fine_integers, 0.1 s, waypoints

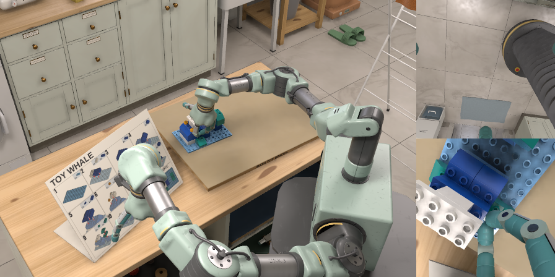R 532 -414 961, 17 -18 -97, -68 69 -25, 74, tips 0 -118 122, 8 4 147, -8 4 147. L 508 220 1199, 0 0 -100, 0 -100 0, 142, tips 0 82 147, 71 -41 147, -71 -41 147. Base. Camera 191 957 2253, 16 -71 -68, -97 -23 1
53179,-41423,96146,-11454,28034,-3600,7426,0,-11786,12158,759,416,14651,-766,447,14716,50792,21956,119895,-31411,-2,33,14210,0,8200,14657,7109,-4105,14652,-7110,-4104,14653,0,0,0

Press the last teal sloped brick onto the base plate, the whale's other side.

53259,-41408,96214,-11448,28028,-3608,8514,0,-11798,12147,1537,902,14652,-1554,847,14719,50748,21979,119915,-31418,-1,15,14210,0,8202,14656,7110,-4106,14652,-7110,-4104,14652,-10,11,5
